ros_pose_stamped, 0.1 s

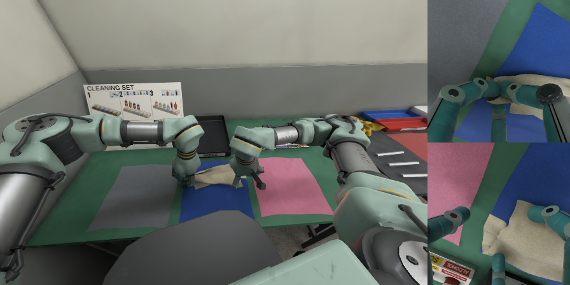R 382 -232 27, 19 -18 -97, 37 92 -10, 76, tips 0 -46 146, 40 23 147, -40 23 146. L 425 -14 28, 3 13 -99, 73 -68 -7, 0, tips 0 8 143, 5 -3 142, -8 -5 142. Base. Head -17 43. Camera 105 -26 507, 70 -22 -68, -30 -96 0
right_pose: {position: {x: 0.3818, y: -0.2317, z: 0.0273}, orientation: {x: 0.182, y: 0.974, z: -0.072, w: 0.110}}
right_gripper: {position: 0.0757}
right_thumb: {thumb_x: 0.0000, thumb_y: -0.0459, thumb_z: 0.1464}
right_index: {index_x: 0.0400, index_y: 0.0229, index_z: 0.1468}
right_middle: {middle_x: -0.0395, middle_y: 0.0229, middle_z: 0.1464}
left_pose: {position: {x: 0.4245, y: -0.0141, z: 0.0277}, orientation: {x: -0.915, y: -0.398, z: -0.042, w: 0.055}}
left_gripper: {position: 0.0000}
left_thumb: {thumb_x: 0.0000, thumb_y: 0.0078, thumb_z: 0.1427}
left_index: {index_x: 0.0051, index_y: -0.0031, index_z: 0.1417}
left_middle: {middle_x: -0.0078, middle_y: -0.0046, middle_z: 0.1420}
base: {forward: 0.0000, left: 0.0000, turn_left: 0.000}
head: {pan: -0.300, tilt: 0.750}

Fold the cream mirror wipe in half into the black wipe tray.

right_pose: {position: {x: 0.3698, y: -0.2256, z: 0.0258}, orientation: {x: 0.150, y: 0.981, z: -0.077, w: 0.091}}
right_gripper: {position: 0.0786}
right_thumb: {thumb_x: 0.0000, thumb_y: -0.0463, thumb_z: 0.1462}
right_index: {index_x: 0.0439, index_y: 0.0238, index_z: 0.1468}
right_middle: {middle_x: -0.0398, middle_y: 0.0231, middle_z: 0.1464}
left_pose: {position: {x: 0.4146, y: -0.0117, z: 0.0280}, orientation: {x: -0.915, y: -0.398, z: -0.042, w: 0.056}}
left_gripper: {position: 0.0134}
left_thumb: {thumb_x: 0.0000, thumb_y: -0.0097, thumb_z: 0.1312}
left_index: {index_x: -0.0158, index_y: 0.0092, index_z: 0.1238}
left_middle: {middle_x: 0.0144, middle_y: 0.0082, middle_z: 0.1242}
base: {forward: 0.0000, left: -0.0001, turn_left: 0.000}
head: {pan: -0.302, tilt: 0.750}
